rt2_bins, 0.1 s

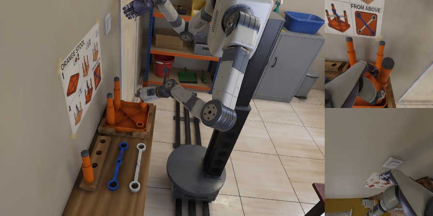R 506 -66 544, -3 99 14, 90 8 -43, 96, tips 15 -12 123, 21 106 124, 4 106 125, -13 107 122, -28 104 102. L 428 81 133, 20 -66 -72, -96 -28 -1, 29, tips 14 -23 124, 24 -66 126, 6 -68 125, -10 -43 56, -22 -42 51. Base. Camera 347 1073 839, -2 -78 -62, -99 -5 10

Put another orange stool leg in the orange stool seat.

0 128 128 128 128 128 128 0 128 128 128 128 128 128 128 128 128 128 128 128 128 128 128 128 128 129 127 128 140 217 130 129 129 128 128 128 128 128 128 128 128 128 128 128 128 128 128 128
